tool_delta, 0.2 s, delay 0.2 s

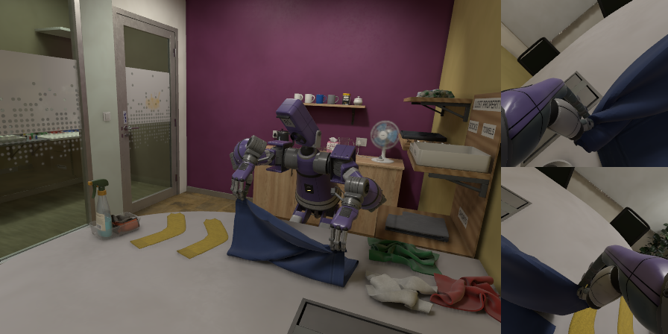R -13 392 1166, 0 100 1, -56 1 -83, 0, tips 17 44 122, 19 58 125, 5 54 123, -12 51 122. L 311 480 944, -4 100 -4, 56 5 82, 0, tips 21 -46 122, 20 -60 126, 4 -52 123, -13 -50 122. Base. Camera 617, 1 22 97, 100 -4 0

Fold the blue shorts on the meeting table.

R505515500499500499500t503530483i500477489m499492496r500500500 L495486501500500499500t500471482i499527488m500507496r500500500 B484498498
